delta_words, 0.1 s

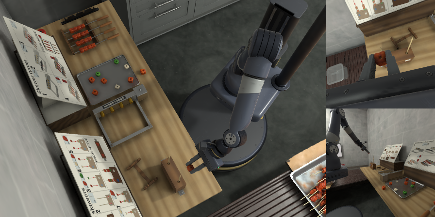R 131 1358 328, -65 69 -32, -45 0 89, 24. Base. Camera 1621, 1 92 39, 100 -2 0

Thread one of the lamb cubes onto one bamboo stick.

R left 19 down 1 near 11 tipaway 0 close 6 B500500500
